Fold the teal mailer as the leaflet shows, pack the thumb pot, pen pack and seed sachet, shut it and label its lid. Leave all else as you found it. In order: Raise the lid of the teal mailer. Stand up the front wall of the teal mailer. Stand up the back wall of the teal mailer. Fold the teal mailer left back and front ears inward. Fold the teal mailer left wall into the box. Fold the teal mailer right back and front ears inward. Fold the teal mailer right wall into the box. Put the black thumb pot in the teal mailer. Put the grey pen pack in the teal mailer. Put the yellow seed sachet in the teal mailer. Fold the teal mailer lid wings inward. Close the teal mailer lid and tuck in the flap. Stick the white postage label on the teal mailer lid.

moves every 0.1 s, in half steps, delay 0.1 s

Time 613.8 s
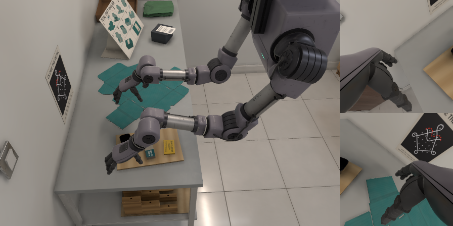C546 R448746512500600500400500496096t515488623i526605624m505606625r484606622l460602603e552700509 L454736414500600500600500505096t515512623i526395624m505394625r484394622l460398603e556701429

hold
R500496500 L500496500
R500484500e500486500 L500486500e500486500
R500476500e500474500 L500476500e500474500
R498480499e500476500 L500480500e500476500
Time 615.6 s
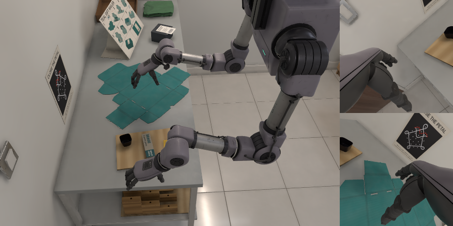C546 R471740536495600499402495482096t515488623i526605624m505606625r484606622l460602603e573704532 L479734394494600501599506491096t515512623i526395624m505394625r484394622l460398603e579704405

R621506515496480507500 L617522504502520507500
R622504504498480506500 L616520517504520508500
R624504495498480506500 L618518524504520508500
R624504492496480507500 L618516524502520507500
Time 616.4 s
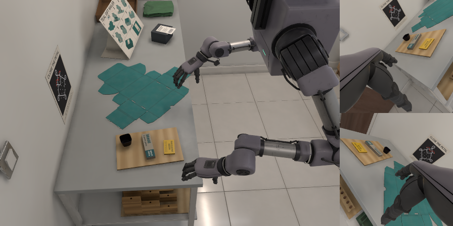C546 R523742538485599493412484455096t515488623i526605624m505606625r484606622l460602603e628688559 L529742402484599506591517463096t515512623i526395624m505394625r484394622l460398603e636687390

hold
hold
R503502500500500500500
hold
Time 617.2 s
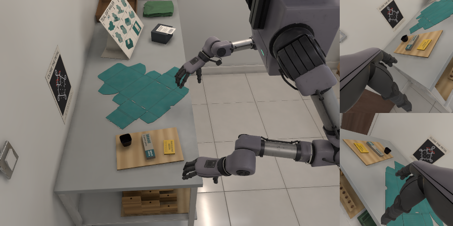C546 R523742539484598492412483456096t515488623i526605624m505606625r484606622l460602603e630685560 L526742404484598507590517461096t515512623i526395624m505394625r484394622l460398603e636686389

B536492464
B544490455
B551488448
B555486443
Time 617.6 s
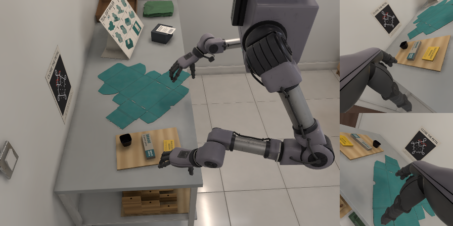C546 R514742551483598494407482467096t515488623i526605624m505606625r484606622l460602603e624685560 L501742416485598509585518450096t515512623i526395624m505394625r484394622l460398603e612686389

B561485438
B564484435
B565483433
B566482431
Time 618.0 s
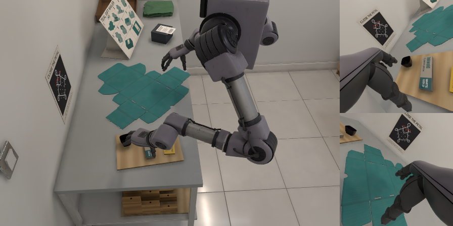C546 R503742572483598497403482485096t515488623i526605624m505606625r484606622l460602603e614685560 L465742442487598511574517435096t515512623i526395624m505394625r484394622l460398603e570686394

B565483433
B564484434
B559485439
B556486442
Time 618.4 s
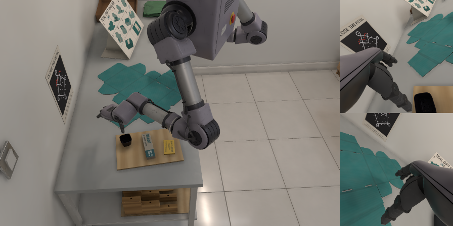C546 R497742597482598501402482505096t515488623i526605624m505606625r484606622l460602603e603685562 L433742478489598514559517421096t515512623i526395624m505394625r484394622l460398603e526686409

B550488448
B544489454
B536491463
L504500498 B529494471
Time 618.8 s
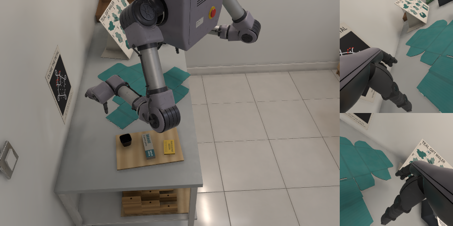C546 R496742616483598503404482520096t515488623i526605624m505606625r484606622l460602603e594685565 L415742508492598515546517413096t515512623i526395624m505394625r484394622l460398603e494686427

B519496480
B510498490
hold
hold
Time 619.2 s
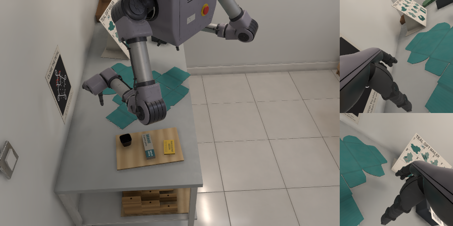C546 R496742622483598504405483525096t515488623i526605624m505606625r484606622l460602603e591685567 L410742519492598516542517411096t515512623i526395624m505394625r484394622l460398603e481686435

hold
hold
hold
Rm500499500
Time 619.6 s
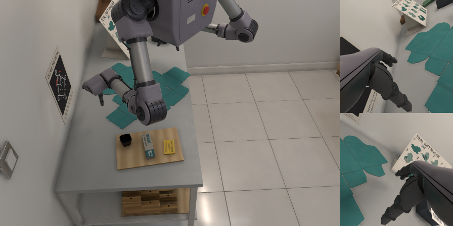C546 R496742622483598504405483525096t515488623i526605624m505606625r484606622l460602603e591685567 L410742518492598516542518411096t515512623i526395624m505394625r484394622l460398603e482686435

Rm500485500r501492501l500499501
Rm500453485r503462496l504480506
Ri500499500m500445465r505438470l511449498
Rm500457453r504446450l512438470
Rm500482464r502472454l508459452
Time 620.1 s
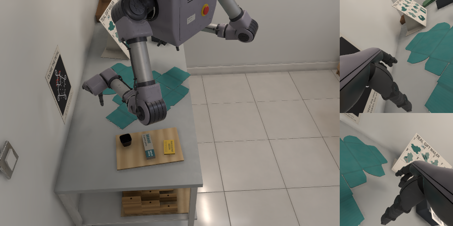C546 R496742622483598504405483525081t515488623i526605625m505562611r487567616l465579609e591685567 L410742518492598516542518411096t515512623i526395624m505394625r484394622l460398603e481686435

Rr500495473l502485462
Rm500499494
Rr500501495l500500495
Rl500501497 Lt500501500i500498500
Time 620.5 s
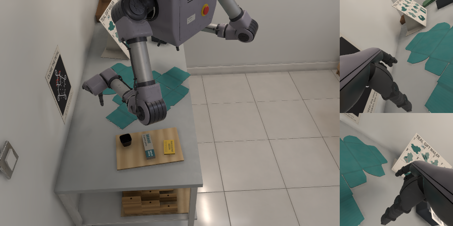C546 R496742622483598504405483525071t515488623i526604624m505544575r489540568l473537563e591685567 L410742518492598516542518411096t515512623i526395624m505394625r484394622l460398603e481686435

Rl500501497 Lt500507497i501491495m500495497r500498499
Lt500516492i502481489m500490494r499492495l499495497
Lt500520488i503477484m500482488r498483489l497487490
Lt500519487i502480484m500482487r498481487l496481483
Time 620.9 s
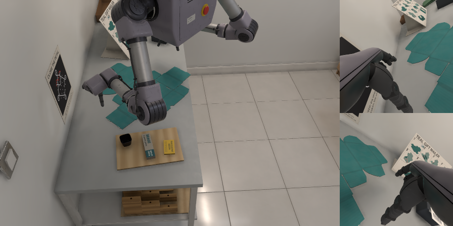C546 R496742622483598504405483525071t515488623i526604624m505544574r489540566l473538559e591685567 L410742518492598516542518411096t515523618i527384620m505387621r483389619l460395602e481686435

Lm500483486r498482486l496482482
Lt500506495i501495493
Lr499494494
Ll499498497
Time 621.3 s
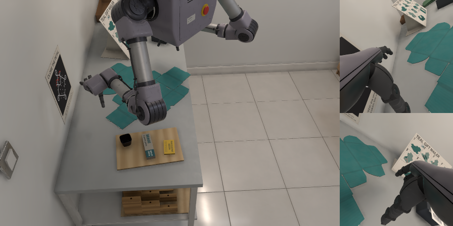C546 R496742622483598504405483525071t515488623i526604624m505544574r489540566l473538559e591685567 L410742518492598516542518411096t515537608i529369605m505368606r481369604l455376583e481686435

R484506500500488500500t500503501i499492501 L516506503497512500500
R455518501500468500500t500507501i499489501 L546520507494536500500
R434524504500454500500t500510501i499487501 L565528513492552501500
R426526503498448499500t500511500i499489496 L571530512489556501500
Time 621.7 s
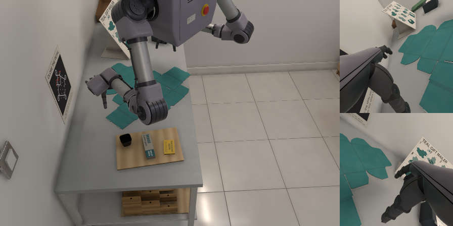C546 R490745622483599502402483510062t515493624i525595626m505544574r489540566l473538559e587689570 L416745519494599514526515405096t515537608i529368604m505367605r481367602l455376583e482686436

R428524502498448499500t500510498i499489491 L573530512490556499500
R428524502500448500500t500510493i499490487 L575530511490558499500
R426524501500448500500t500511489i499491488 L573530512490558499500
R428524502498450499500t500510486i499491493 L572530514490556499500
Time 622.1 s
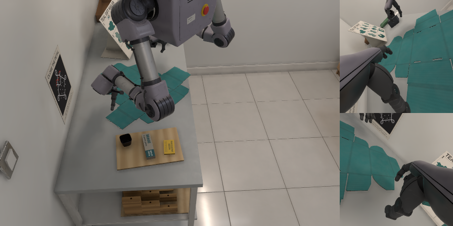C546 R474750622484599496406484472040t515507620i524580615m505544574r489540566l473538559e566700579 L432751522497600507484507402096t515537608i529368604m505367605r481367602l455376583e488690445

R426526503498448499500t500510490i500496497 L575532513490556499500
R428524502501448498500t500508495i500497499 L573532512488556498500
R438538500501456498500t500504499i500498500 L565544510490550499500
R459562499500472500500t500504500i500498500 L543568508493534499500
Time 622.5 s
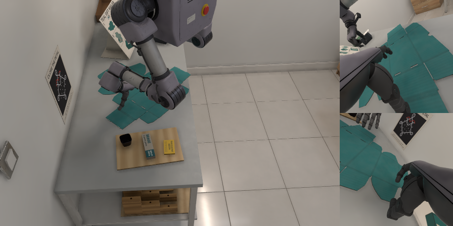C546 R458756622487599491423484438025t515518609i523574610m505544574r489540566l473538559e539704586 L448758525498600501445499416096t515537608i529368604m505367605r481367602l455376583e499695465

R480562499498486499500t500504499i500496499m500500499r500500499 L529566503496520499500
R493532499t500501500i500499500m500499500r500499500 L513534500
R500506500t500501499i500497499 L502506501498502499500
Rt500499500i500501500 L500500500
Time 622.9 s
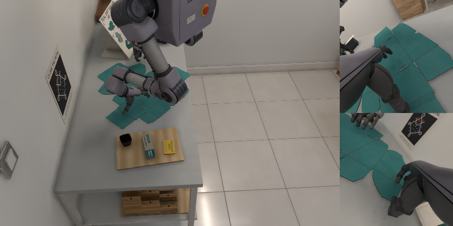C546 R454766622489599489430484431021t515521608i523571609m505543574r489540566l473538559e527703589 L453769525498600498435497424096t515537608i529368604m505367605r481367602l455376583e502696474

Ri500501500
R500504500m500501500 L500510500
R500510500r500501500 L500530500
R499514502 L500538500
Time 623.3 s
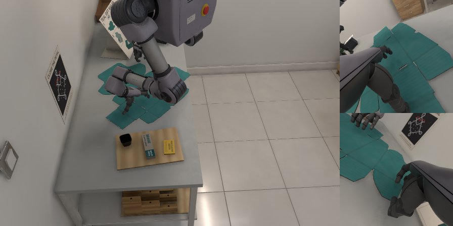C546 R455767621489599489429484431021t515521608i523571609m505543574r489540566l473538559e527703589 L452770525499600498435497424096t515537608i529368604m505367605r481367602l455376583e501696474

R500514503 L500530500
R502514501 L499522502
R500514500 L499518502
R499512502 L500516500
